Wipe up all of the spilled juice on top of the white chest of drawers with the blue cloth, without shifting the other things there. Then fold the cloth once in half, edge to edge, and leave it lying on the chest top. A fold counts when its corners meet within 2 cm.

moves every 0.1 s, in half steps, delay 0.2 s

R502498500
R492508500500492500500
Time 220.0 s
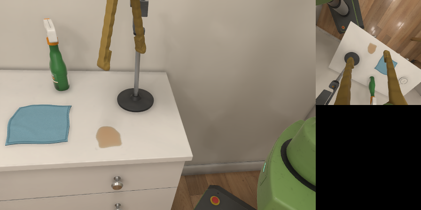C539 R487559359500600500441500419096e622448343

R478526503500478500500
R461546508500470500500
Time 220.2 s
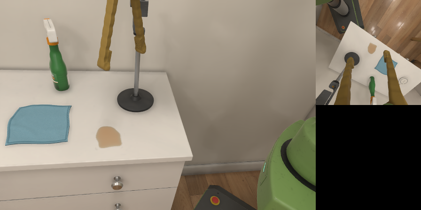C539 R486560359500600500442500419096e622448343

R449562511500468500500
R439570513500468500500
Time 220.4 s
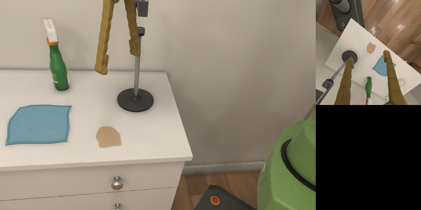C539 R483563360500600500450500414096e619449344

R435574514500468502500
R437572513500468502500
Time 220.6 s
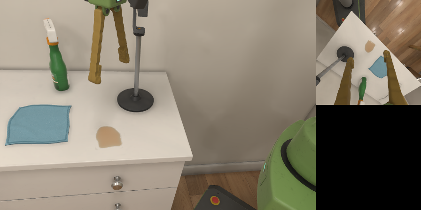C539 R477571361500600500460500408096e611449345

R437572513500468500500
R435574514500468500500
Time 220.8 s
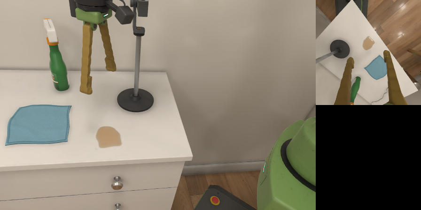C539 R470579363500600500471500404096e601451346

R437574513500468502500
R437572513500468502500
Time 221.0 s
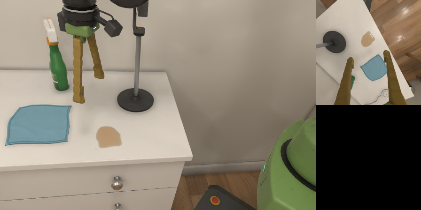C539 R464587364501600499483500402096e591454347

R437572513502468502500
R439570513502468500500
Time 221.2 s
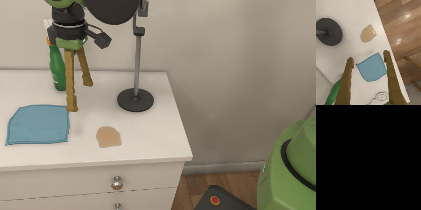C539 R457595365500600499495499400096e581457349

R445564511500468500500
R453554510500474502500
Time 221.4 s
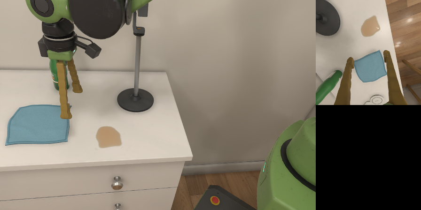C539 R450603367500600500507500400096e571462350

R465542507500484502500
R480522502
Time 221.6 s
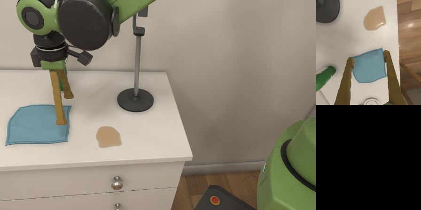C539 R444609368501600500518500402096e563466351

R492508502
hold
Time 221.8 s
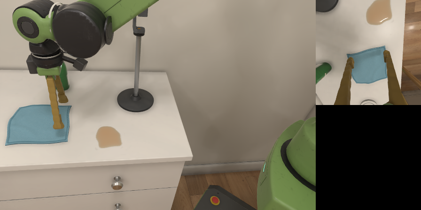C539 R441614369500600500522500403096e558470352

hold
hold
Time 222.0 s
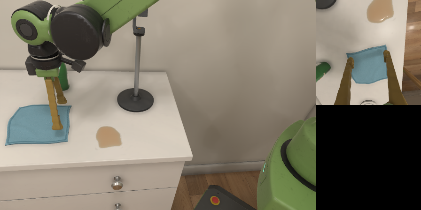C539 R440614369500600500522500403096e556471352

hold
hold
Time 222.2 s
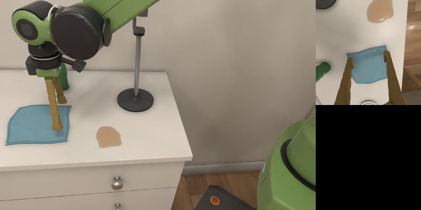C539 R440614369500600500522500403096e556471352

R502494498
hold
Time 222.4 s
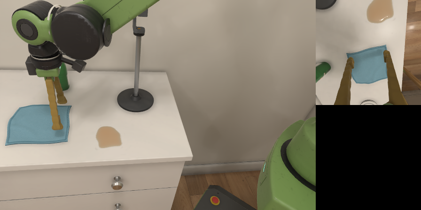C539 R440614369500600500522500402096e556471352

hold
hold
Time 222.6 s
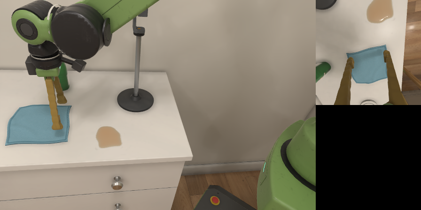C539 R440614369500600500522500402096e556471352

R500512502500498500500
R499524504500496500500
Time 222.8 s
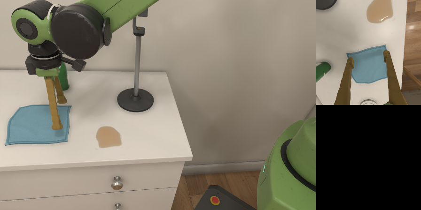C539 R440614369500600500522500402096e556470352

R497532507
R499528506500498500500
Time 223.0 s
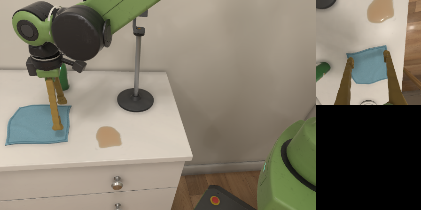C539 R440616370500600500523500403096e556471352

R501522504
R500516500
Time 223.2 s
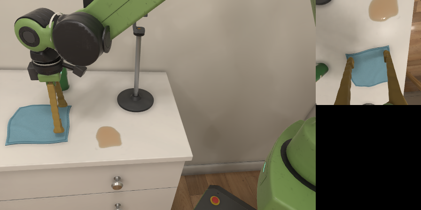C539 R440619370500600500524500403096e554472353

R500510498
R502506498
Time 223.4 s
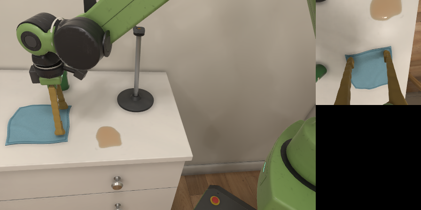C539 R440622371500600500524500403096e552474354

hold
hold
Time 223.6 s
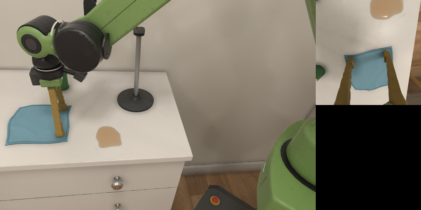C539 R440623371500600500524500403096e551474354

hold
hold
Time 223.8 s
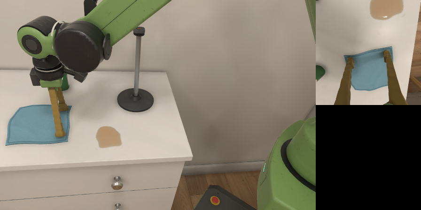C539 R440623371500600500524500403096e551474354

R500502500
R505502497
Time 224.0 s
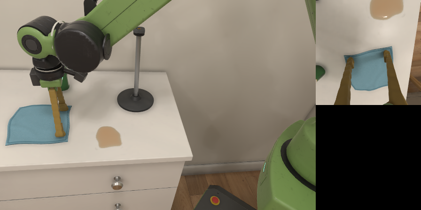C539 R440623371500600500524500403096e551474354

R514502491500502500500
R529502482500504500500
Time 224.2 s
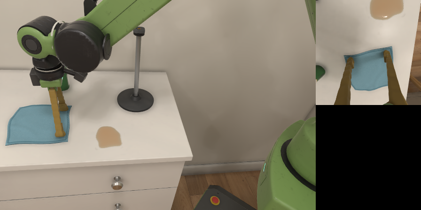C539 R440623371500600500524500403096e551474354

R540502475500506500500
R545502470500506500500
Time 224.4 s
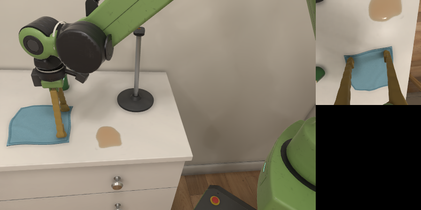C539 R442623370500600500523500403096e552474353

R547502470500506500500
R549502471500506500500
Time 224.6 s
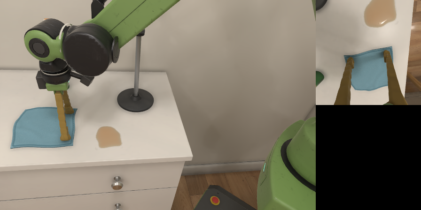C539 R446623367500600500521500402096e554472352

R550504473500506500500
R546502476500506500500
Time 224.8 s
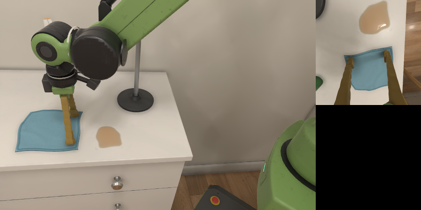C539 R451623364500600500519500402096e557470351

R541502481500506498500
R534504489
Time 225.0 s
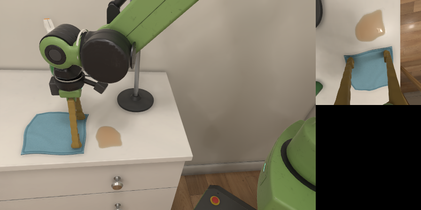C539 R456623362499600500517500402096e560468350

R529504494500502500500
R530502496
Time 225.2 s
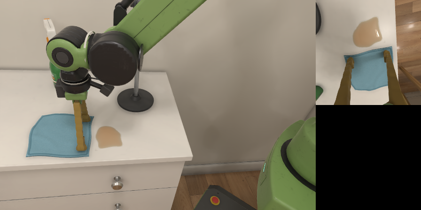C539 R460623360500600500515500401096e562467349

R528502498
R526504499
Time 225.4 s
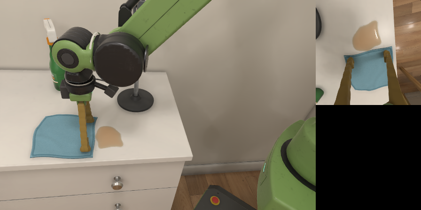C539 R462623360500600500515500401096e564466349

R527504501
R529502502
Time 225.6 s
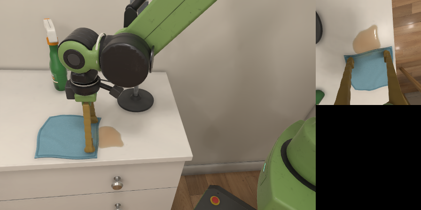C539 R465623360500600500515500401096e566465349

R529502504
R527504504
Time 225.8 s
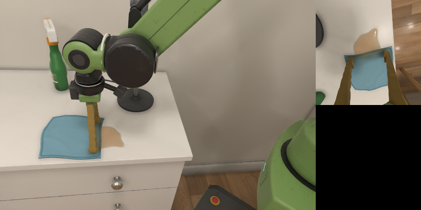C539 R468623360500600500515500401096e567464349

R527504502
R527502502
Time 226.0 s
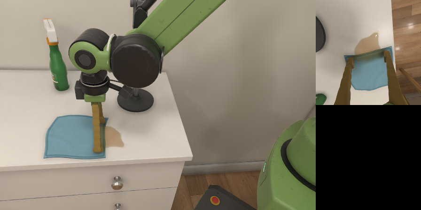C539 R470623360500600500515500401096e569463349

R527502502
R527502502
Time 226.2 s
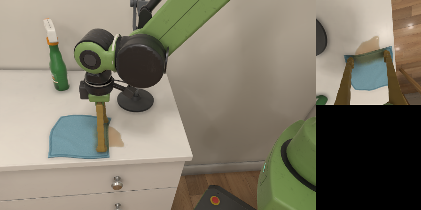C539 R473623361500600500515500401096e570462349

R527504502
R527502502
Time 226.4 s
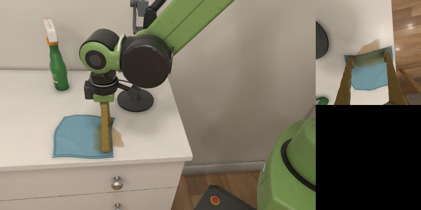C539 R475623361500600500515500401096e572461349

R527502502
R529502502
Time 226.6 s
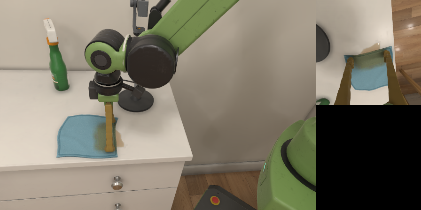C539 R478623361500600500515500401096e573461349

R529502502
R527504502
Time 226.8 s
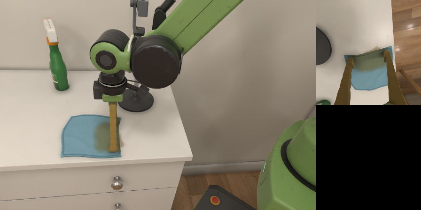C539 R481623362500600500515500401096e575460349

R527504504
R529502504
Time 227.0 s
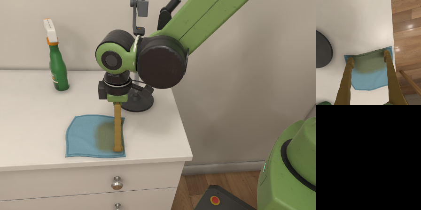C539 R483623362500600500515500401096e576459349

R529502504
R527502502
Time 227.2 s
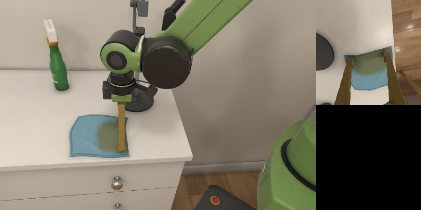C539 R486623363500600500515500401096e578459349

R527502502
R527504502
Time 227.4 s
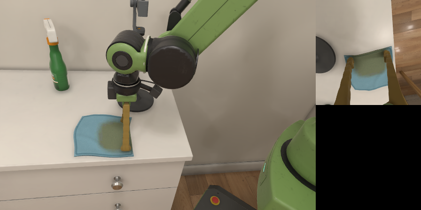C539 R489623363500600500515500401096e580458349

R529502502
R529502502
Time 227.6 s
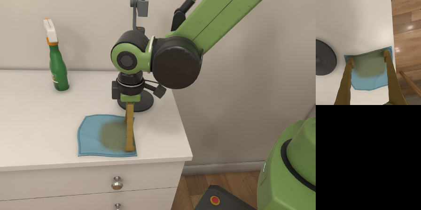C539 R491623363500600500515500401096e581457349

R527502502
R527502502
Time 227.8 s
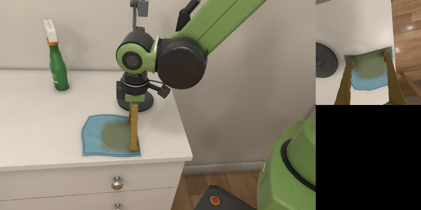C539 R494623364500600500515500401096e583457349

R527502504
R529502504
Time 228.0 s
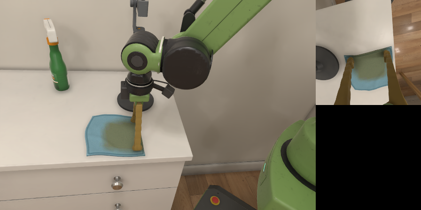C539 R496623364500600500515500401096e584456349

R527504502
R529502502
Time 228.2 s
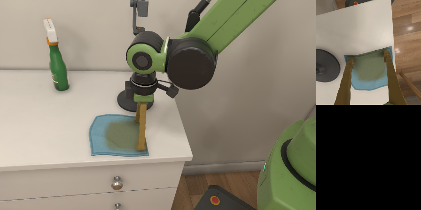C539 R499623365500600500515500401096e586455349

R529502502
R527502502
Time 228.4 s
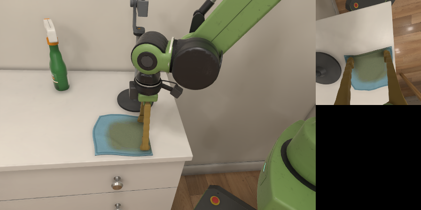C539 R502623365500600500515500401096e587455349

R527502502
R529502502
